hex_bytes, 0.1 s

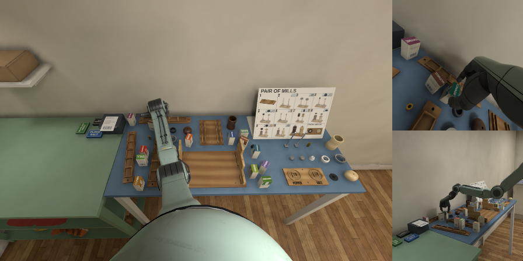R -207 753 706, -1 100 5, -8 -5 100, 32, tips 19 21 149, 20 91 150, 8 53 89, -14 48 80. Base. Head 5 50. Camera 835, 0 77 64, 100 0 0

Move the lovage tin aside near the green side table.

8027FD843800800800C7F80782B7F480D7BF7F48008007F38008007F4800800800800800
